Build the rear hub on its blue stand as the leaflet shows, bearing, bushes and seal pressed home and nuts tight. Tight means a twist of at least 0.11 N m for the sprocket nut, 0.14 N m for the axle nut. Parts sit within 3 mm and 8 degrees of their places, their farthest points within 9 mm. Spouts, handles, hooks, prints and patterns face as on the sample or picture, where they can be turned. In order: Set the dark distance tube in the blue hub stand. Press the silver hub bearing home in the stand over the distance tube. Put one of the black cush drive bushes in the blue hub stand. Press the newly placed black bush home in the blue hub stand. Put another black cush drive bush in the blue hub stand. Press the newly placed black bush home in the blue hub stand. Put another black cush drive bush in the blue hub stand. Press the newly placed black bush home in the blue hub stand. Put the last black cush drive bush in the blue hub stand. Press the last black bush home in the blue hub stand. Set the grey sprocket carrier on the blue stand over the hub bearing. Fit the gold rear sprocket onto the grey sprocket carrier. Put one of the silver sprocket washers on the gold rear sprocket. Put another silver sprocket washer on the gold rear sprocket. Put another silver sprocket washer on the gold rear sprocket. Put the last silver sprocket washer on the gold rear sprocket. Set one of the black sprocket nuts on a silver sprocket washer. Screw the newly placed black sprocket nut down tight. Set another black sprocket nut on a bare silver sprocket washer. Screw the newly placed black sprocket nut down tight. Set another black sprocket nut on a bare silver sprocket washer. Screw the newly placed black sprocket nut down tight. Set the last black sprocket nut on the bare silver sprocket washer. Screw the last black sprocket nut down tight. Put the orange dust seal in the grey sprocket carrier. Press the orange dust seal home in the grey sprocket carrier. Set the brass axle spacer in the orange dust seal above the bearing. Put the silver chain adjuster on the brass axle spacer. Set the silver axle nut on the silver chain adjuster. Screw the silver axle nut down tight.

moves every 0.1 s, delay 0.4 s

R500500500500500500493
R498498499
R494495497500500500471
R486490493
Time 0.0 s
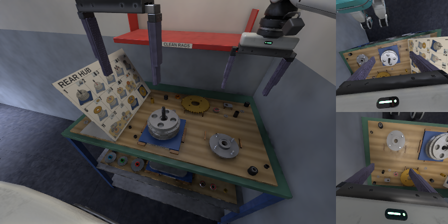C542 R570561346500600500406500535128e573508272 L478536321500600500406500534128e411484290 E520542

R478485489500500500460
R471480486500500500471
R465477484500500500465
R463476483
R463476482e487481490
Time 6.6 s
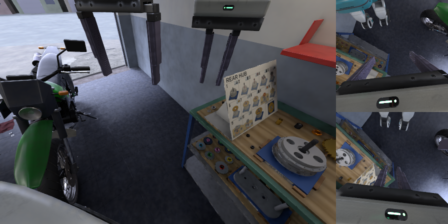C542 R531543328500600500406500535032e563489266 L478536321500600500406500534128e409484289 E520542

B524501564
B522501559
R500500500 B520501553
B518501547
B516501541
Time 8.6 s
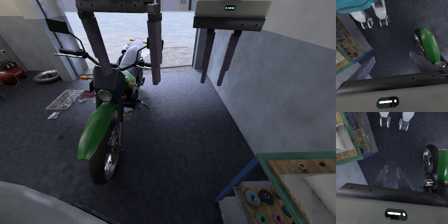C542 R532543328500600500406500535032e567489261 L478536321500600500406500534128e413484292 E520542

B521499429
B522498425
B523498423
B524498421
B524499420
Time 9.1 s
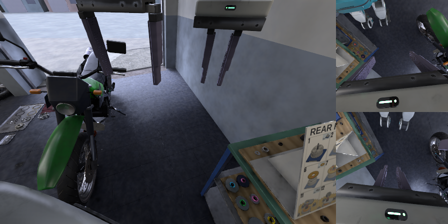C542 R532543328500600500406500535032e567489261 L479536321500600500406500534128e414484294 E520542

B524499420
R500500499 B524498421
B524498423
B523498426
B521499429
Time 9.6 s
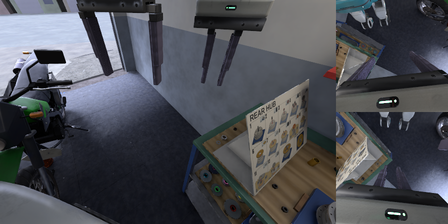C542 R532543328500600500406500535032e567489261 L479536321500600500406500534128e415484294 E520542

B520499433
B518499439
B517499444
B515499450
L499500500 B513499457
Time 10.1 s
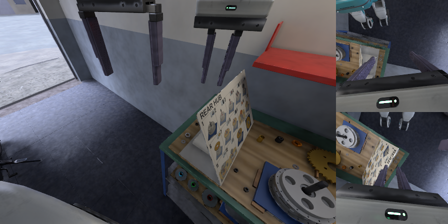C542 R532543328500600500406500535032e567489261 L479536321500600500406500534128e414484293 E520542

R499500500 B511500465
B508500473
B506500480
B503500488
R499500500 L499500499
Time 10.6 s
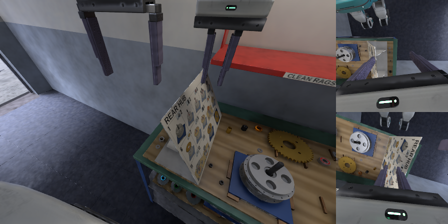C542 R532543328500600500406500535032e566489261 L478536321500600500406500534128e412484292 E520542

hold
hold
hold
hold
hold
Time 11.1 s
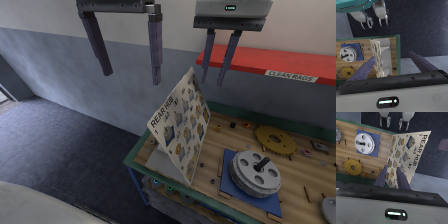C542 R532543328500600500406500535032e565489262 L478536321500600500406500534128e411484290 E520542

hold
E488503
E463508
E429516
E400522
E383526
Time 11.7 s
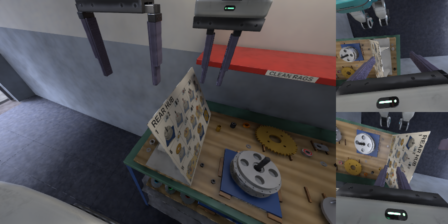C542 R531543328500600500406500534032e565489262 L478536320500600500406500534128e411484290 E520542

E383526
E400523
E431516
hold
hold
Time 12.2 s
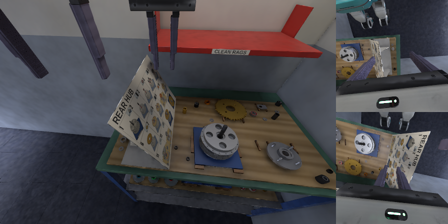C548 R485541332500600500401500490032e544487288 L440534302500600500401500490128e393482246 E494548

hold
hold
hold
hold
hold
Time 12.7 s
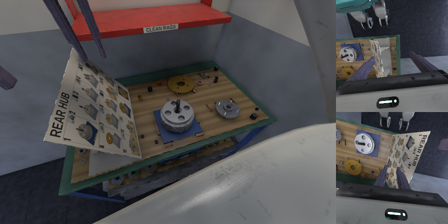C552 R454540324500600500408500460032e524485299 L421533282500600500408500460128e393480214 E476552

R501500501
R503499505
R508498511501499501500
R514497519502499502500
R521496525502498502500
R527496531503497502500
R532497536503497502500e530497510
R539497538503497502500e535497510
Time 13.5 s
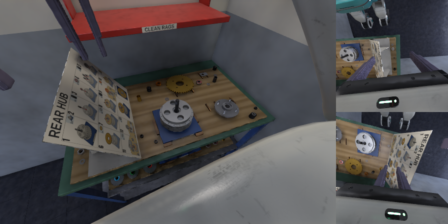C552 R457539327499600501409500459032e528485301 L421533282500600500408500460128e393480213 E476552

R545499540504496502500e541499511
R550501541505495503500e546502510
R554504539504495502500e549506508
R558508536504495502500e550508507
R560511533504494502500e552511504
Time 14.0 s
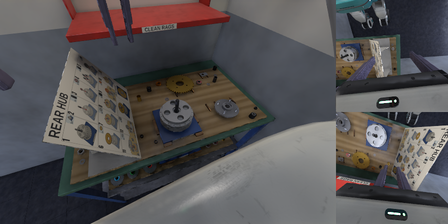C552 R475538346495600506411498454032e546484308 L421533282500600500408500460128e393480213 E476552

R560514528504493502500e552514501
R559518523504493501500e550516498
R557521518504493501500e548519495
R553523514503493502500e546521493
R548523509503493502500
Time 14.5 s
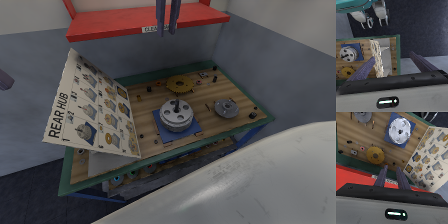C552 R503541364489599513416497446032e569488311 L421533282500600500408500460128e393480213 E476552

R543524505503493501500
R537523502503494501500
R530522500503495501500
R525519498502495501500
R520516498502495501500
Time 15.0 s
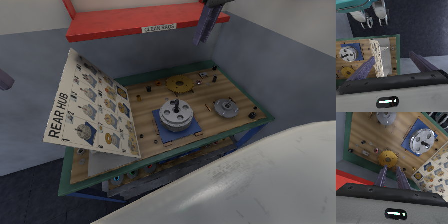C552 R536554374482597518426498433032e600502306 L421533282500600500408500460128e393480213 E476552

R515514498501496501500
R510510498501498501500
R505505498501499500500
R501502499500499500500
hold
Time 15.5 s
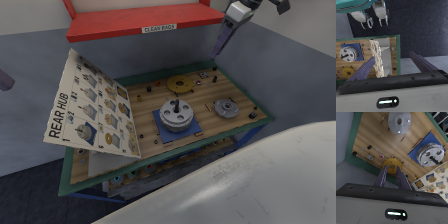C552 R551565373478595520433500426032e612513301 L421533282500600500408500460128e393480213 E476552

hold
hold
R503503504
R506509509
R510518516e497509506
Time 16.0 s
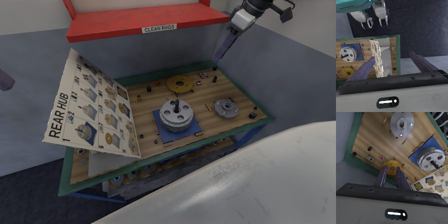C552 R553567373476595520435500424032e614514300 L421533282500600500408500460128e393480213 E476552

R514526523e495514510
R517532529e493510510
R519535531
R519536532
R520537532
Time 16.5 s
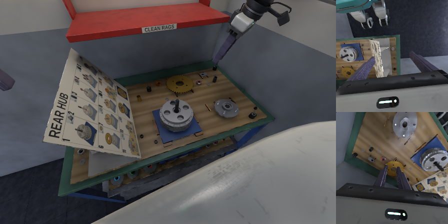C552 R555571377476595520435500424032e613516301 L421533282500600500408500460128e393480213 E476552

R520536532
R518535531
R515534526
R511532519501501499500
R506527512
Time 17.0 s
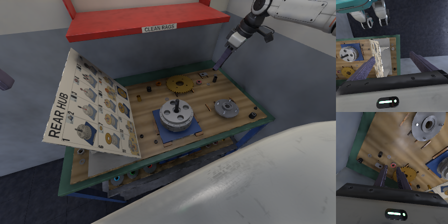C552 R566591393476595519435499424032e606521309 L421533282500600500408500460128e393480213 E476552

R503522506
R501516502
R500511501
hold
R500501500
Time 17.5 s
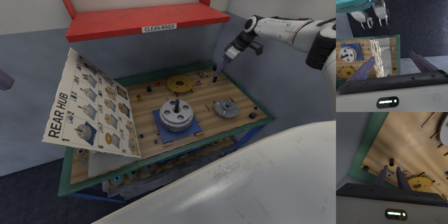C552 R573609405477595520434500425032e594532318 L421533282500600500408500460128e393480213 E476552

hold
hold
hold
R499500500
R499500500500499501467
R499500501
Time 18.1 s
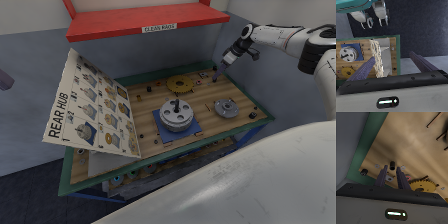C552 R573614406477595520434500425032e593534319 L421533282500600500408500460128e393480213 E476552

R499501500500500500500
hold
hold
hold
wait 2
R501494500
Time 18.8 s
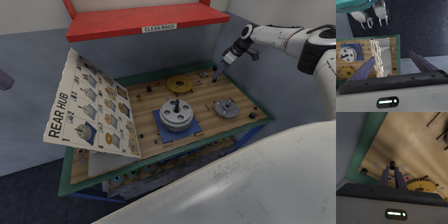C552 R573614406477595521434500424019e593535319 L421533282500600500408500460128e393480213 E476552

R500487500e500490499
R497475498
R494466493
R486466483500499500500
R478471473499498500500
R473476467499497500500e522484482
R470478465499497501500e519487483
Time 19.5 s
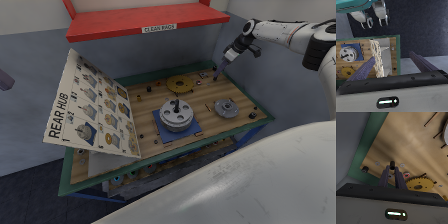C552 R572606405477595520434500424019e596529317 L421533282500600500408500460128e393480213 E476552

R470478464499497501500e516491485
R470479464499497500500e513494487
R470479464499497500500e509493490
R469478464
R470478464499498500500
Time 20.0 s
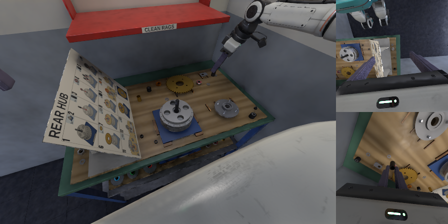C552 R559591389476595520437500422019e608520308 L421533282500600500408500460128e393480213 E476552

R470479464499497500500
R470480464499497501500
R469481464499497501500e498489498
R469483463500497500500e495486500
R468487462500497500500e493487502
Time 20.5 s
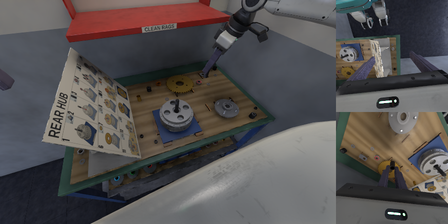C552 R542579369476595519441501419019e611517303 L421532282500600500408500460128e393480213 E476552

R467492462499497501500
R468496462499497501500
R470498464499497500500
R472501467e484486506
R479509475e488490505
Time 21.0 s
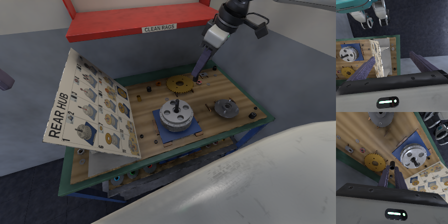C552 R526571351475595518445501417019e609512303 L421533282500600500408500460128e393480213 E476552

R487514485500499501500
R494514493
R498510498
R500505500
hold
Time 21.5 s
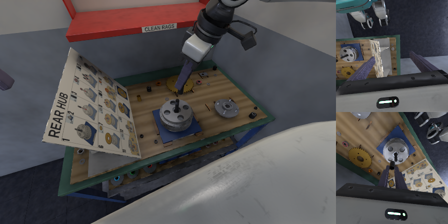C552 R511571333474595517448501415019e602505307 L421533282500600500408500460128e393480213 E476552

R500500500
hold
hold
R500502500
R501505501
